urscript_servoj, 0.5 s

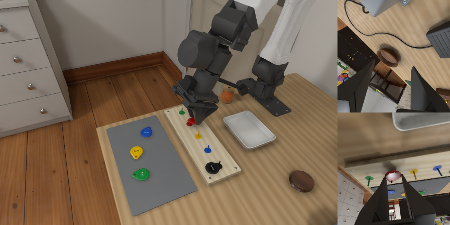R joints 10 -9 133 31 93 6, 334 -259 797, 42 1 -91, -4 100 0, 31. L joints -13 -34 135 40 80 28, 307 303 882, 63 -4 -78, -46 79 -42, 75. Camera 581 114 1225, -29 -67 -68, -92 39 1
servoj([0.1661, -0.1583, 2.3277, 0.5411, 1.6269, 0.1131]) # right
rq_move(151) # right
servoj([-0.2188, -0.5889, 2.3644, 0.7029, 1.3907, 0.4920]) # left
rq_move(0) # left

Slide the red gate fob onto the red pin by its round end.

servoj([0.1661, -0.1481, 2.3686, 0.4856, 1.6269, 0.1131]) # right
rq_move(168) # right
